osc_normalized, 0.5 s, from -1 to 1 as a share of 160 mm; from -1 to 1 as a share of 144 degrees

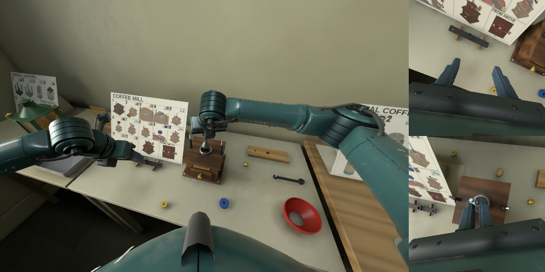R 517 -22 218, 55 5 -84, 10 -100 1, 9. L 427 246 189, 47 -5 -88, -10 -100 0, 63. Base. Head -2 41. Camera 114 -3 555, 75 -2 -66, -3 -100 0

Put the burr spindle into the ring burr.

[0.013, -0.005, -0.118, 0.000, 0.004, 0.003, 1.00, 0.000, 0.000, 0.000, 0.000, 0.000, 0.000, -0.15, 0.000, 0.000, 0.000, 0.000, 0.000]
